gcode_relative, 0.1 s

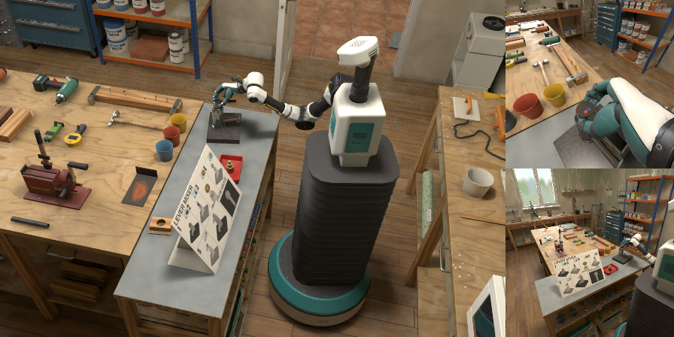R 545 -361 169, 55 29 -78, 49 -87 2, 31, tips 18 23 124, 26 70 125, 7 68 123, -10 43 56, -22 41 51. Base. Camera 439 1469 1607, -3 -70 -72, -100 1 2

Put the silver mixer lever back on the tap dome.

G91 G1 X0.9 Y-0.3 Z4.8 A0.0 B0.0 C0.0 S15.9
